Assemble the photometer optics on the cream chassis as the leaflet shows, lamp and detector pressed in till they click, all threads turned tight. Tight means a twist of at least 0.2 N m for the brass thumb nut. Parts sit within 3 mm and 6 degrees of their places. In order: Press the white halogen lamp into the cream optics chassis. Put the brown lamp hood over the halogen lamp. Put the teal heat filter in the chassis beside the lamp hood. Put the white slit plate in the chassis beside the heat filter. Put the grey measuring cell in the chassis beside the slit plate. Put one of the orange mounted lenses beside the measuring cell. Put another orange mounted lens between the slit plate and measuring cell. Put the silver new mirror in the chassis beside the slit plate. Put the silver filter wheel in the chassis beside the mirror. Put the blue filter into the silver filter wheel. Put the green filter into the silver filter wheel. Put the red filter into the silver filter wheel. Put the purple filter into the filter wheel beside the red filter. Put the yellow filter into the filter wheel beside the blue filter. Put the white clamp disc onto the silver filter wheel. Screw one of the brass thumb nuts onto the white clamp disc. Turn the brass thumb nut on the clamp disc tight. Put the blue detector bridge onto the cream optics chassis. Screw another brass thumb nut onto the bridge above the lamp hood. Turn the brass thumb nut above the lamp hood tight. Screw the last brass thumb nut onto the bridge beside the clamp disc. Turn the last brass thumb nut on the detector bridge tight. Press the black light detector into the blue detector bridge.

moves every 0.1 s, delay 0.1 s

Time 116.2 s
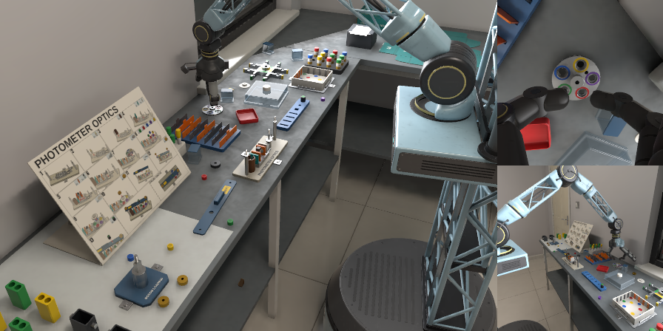C536 R460714650497599514478486597024t500475658i530622659m500522660r470625657e533570588

R500517500
R501514500
R500511500
R500505500500500501500
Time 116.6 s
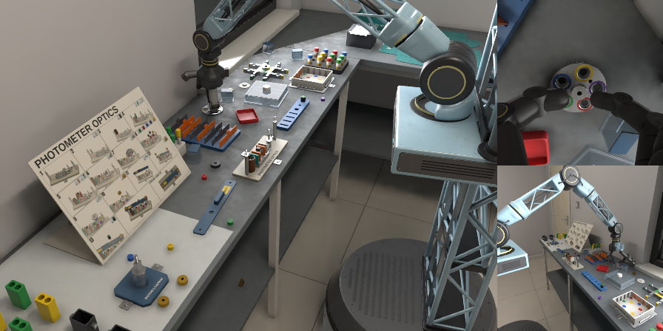C536 R460721650497599513478487597024t500475658i530622659m500522660r470625657e530574590

hold
hold
hold
Rt500502500i500502498m500498500
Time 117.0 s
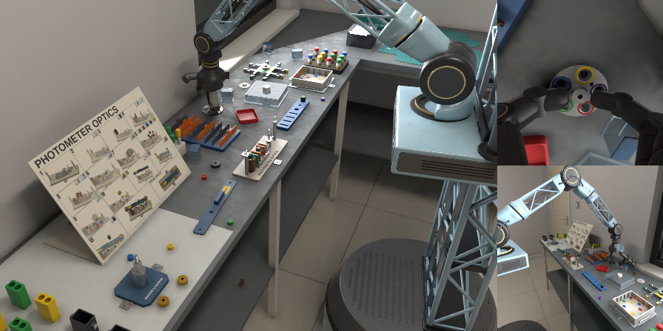C536 R460722650496599513478486597024t500475658i530622659m500522660r470625657e530575590

Rt500505500m500495500
Rm500495500
Rt500504500i500503497m500494500
Rt500503500m500494500
Rt500499500m500499499
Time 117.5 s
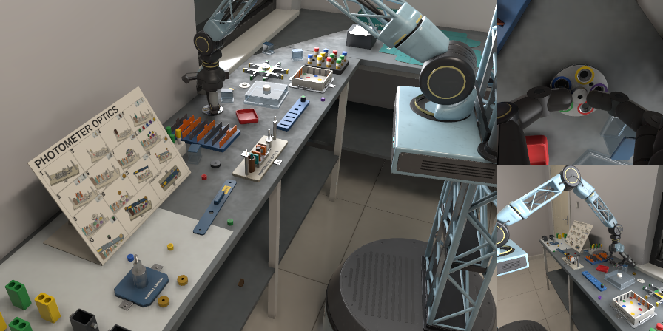C536 R460722650496599513478486597015t500479658i530621660m500517661r470625657e530575590

Rt500501498i500503498m500495496r500498502
Rt500505497i500499501m500490494r500494505
Rt500508496i500494504m500487493r500493506
Ri500492506r500493506
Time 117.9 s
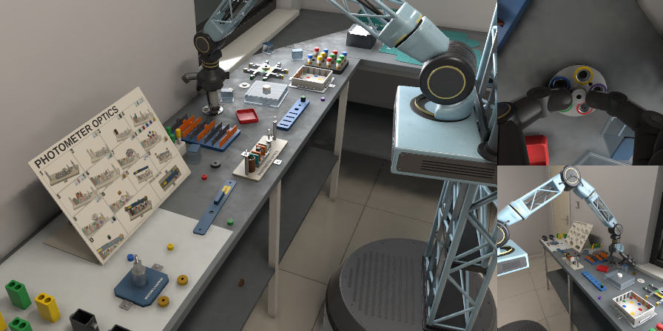C536 R460722650496599513478487597014t500479658i530622660m500516660r470623658e530575590

Rt500509496i500492506m500486493r500492506
Ri500492505r500492506
Ri500492505r500492506
R500499500i500492505m500485492r500492505
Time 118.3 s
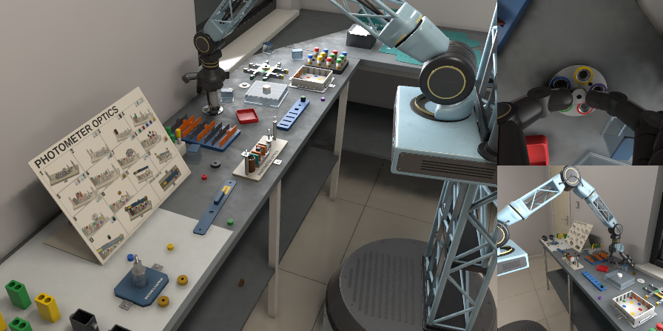C536 R460722650496599513478487597014t500479658i530612667m500516661r470613666e530575590

R500495500i500492505
R500490500i500492505r500497502
R500482500i500492504r500495503
R500476500
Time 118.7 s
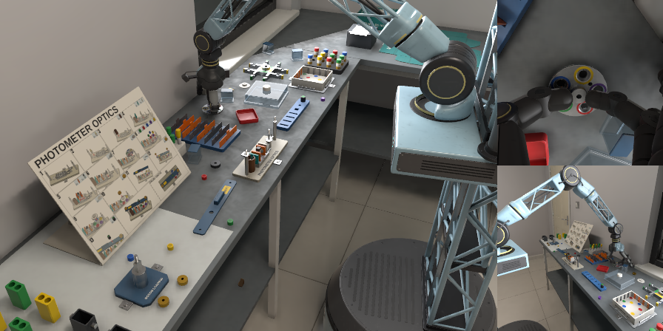C536 R460721650496599513478487597014t500479658i530603672m500516661r470606671e531574590

R500468500r500498501
R500462499i500497501r500499500
R502461497e515479495
R505465493499501500500r500498501
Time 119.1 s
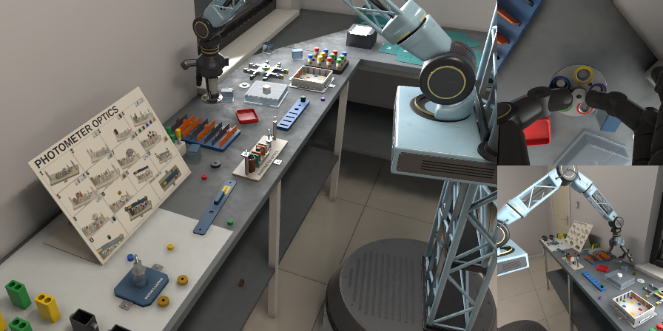C536 R460708650496599513478486597014t500479658i530596676m500516661r470602673e535567587

R511471486499504499500r500496502
R516476479499507499500
R519482474500512499500
R521487473499517500500
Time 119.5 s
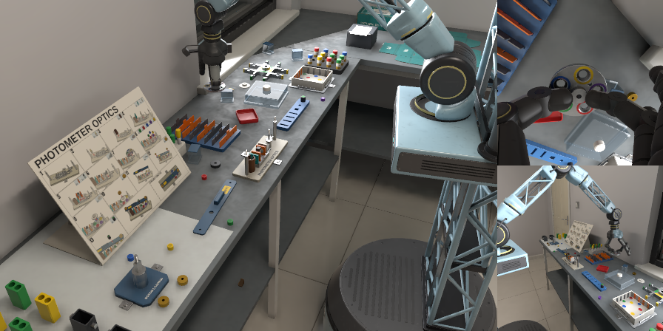C536 R463696646497599512481487597014t500479658i530595676m500516661r470600674e542557582

R521492472499519500500r500498501
R522495472498520499500
R522497472498520499500
R521498472498519499500
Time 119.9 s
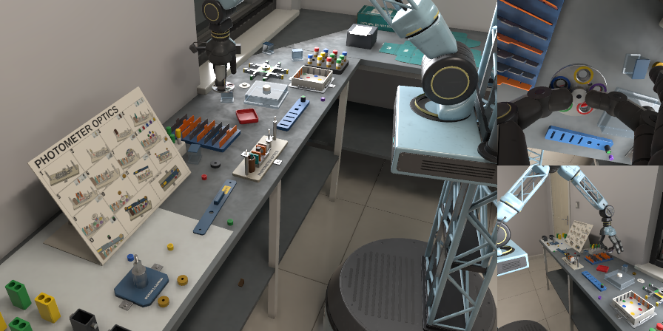C536 R473691633500599511509489599014t500479658i530595676m500516661r470597676e546550572

R522499471499519499500
R522500472499519500500
R522500472499519500500
R522499472498519500500
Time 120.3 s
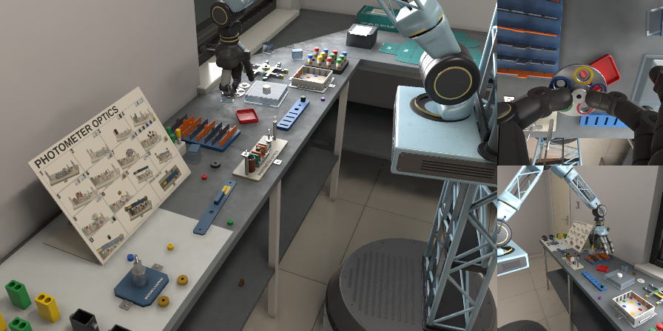C536 R481691623503599510534490594014t500479658i530595676m500516661r470597676e550545562

R521500471498519500500
R522500472498519500500
R522500472499519500500
R522499472499520500500
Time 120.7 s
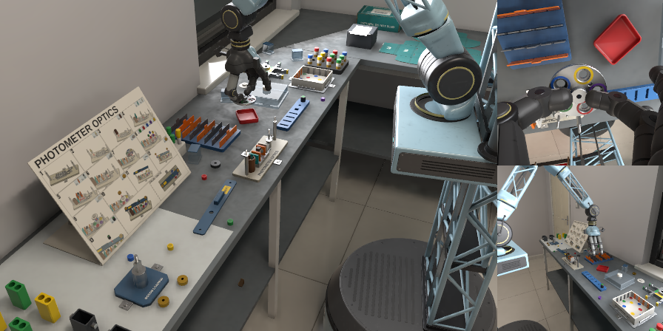C536 R492691609504600506561493579014t500479658i530595676m500516661r470597676e554540555

R522499471499520500500
R522500472499519500500
R522500472499518501500
R521502473499517501500
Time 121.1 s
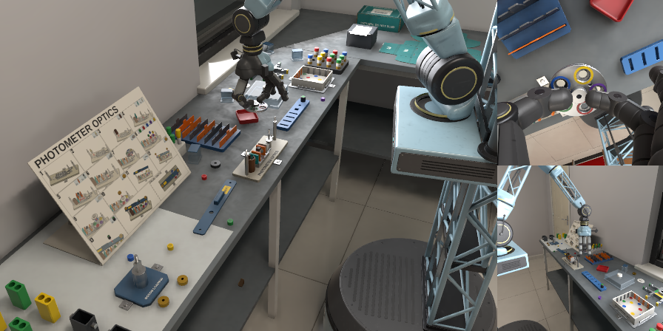C536 R501691597505600504582494558014t500479658i530595676m500516661r470597676e560536547

R519507476499514500500
R515513480499509500500
R510518486499505500500
R507520492
